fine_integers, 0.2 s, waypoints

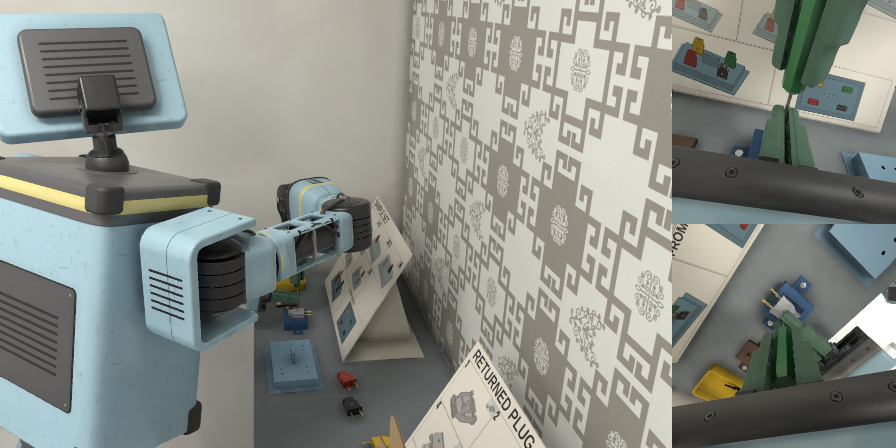R 524 -33 133, 0 -1 -100, -100 -5 0, 18. L 520 -30 75, 63 -75 -20, -77 -64 0, 3. Base. Camera -632 -897 812, 79 51 -35, 55 -84 1
52384,-3317,13310,22689,-21632,54,1756,52047,-2957,7472,18992,-8878,15447,256,0,0,0

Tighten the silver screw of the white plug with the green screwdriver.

52387,-3273,13136,16840,-26434,27,0,52032,-2930,7487,18987,-8901,15457,421,12,4,7
